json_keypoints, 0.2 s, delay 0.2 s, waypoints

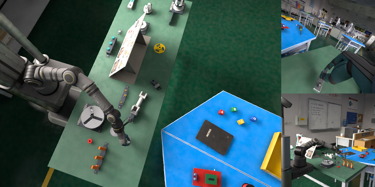R 692 -179 43, 40 -4 -92, 27 -95 16, 1, tips 13 29 105, 13 49 106, 6 36 57. Base. Camera 789 -223 1212, -10 30 -95, 95 31 0
{"arm": {"points": [644.4, -174.1, 153.0, 689.3, -168.5, 41.4, 695.1, -188.6, 44.8], "thumb": [12.5, 28.8, 104.8], "index": [13.2, 48.9, 105.6], "middle": [5.7, 36.4, 56.8]}, "base": [0.0, 0.0, 0.000]}

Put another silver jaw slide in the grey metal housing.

{"arm": {"points": [611.7, -171.5, 168.6, 654.9, -157.7, 57.1, 664.2, -175.7, 60.3], "thumb": [13.2, 37.6, 101.9], "index": [14.1, 40.8, 102.9], "middle": [5.7, 36.4, 54.7]}, "base": [1.0, 0.0, 0.000]}
